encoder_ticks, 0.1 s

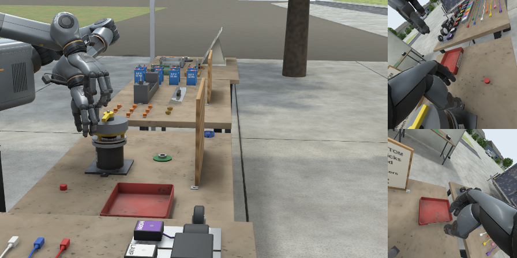R joints 126 68 -119 100 89 -57 70, 672 -224 292, 0 0 -100, 97 -25 0, 33, tips 17 22 123, 26 71 125, 6 72 125, -13 41 67. L joints 103 39 -94 110 63 -56 79, 545 -123 166, 1 -1 -100, -89 46 -2, 44, tips 16 -17 124, 26 -77 125, 6 -77 125, -13 -40 66. Torso joints 542. Base. Camera 1490 -1343 591, -40 87 -27, 91 42 1
3486,2827,691,3190,3055,1394,2849,33,17,22,123,26,71,125,6,72,125,-13,41,67,3223,2491,982,3294,2767,1415,2941,44,16,-17,124,26,-77,125,6,-77,125,-13,-40,66,542,0,0,2048

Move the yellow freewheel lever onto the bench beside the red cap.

3486,2827,691,3190,3054,1394,2850,33,17,22,124,25,71,125,6,71,125,-13,41,66,3251,2529,997,3323,2806,1347,3001,44,16,-16,124,26,-77,125,6,-77,125,-13,-40,66,542,0,0,2048
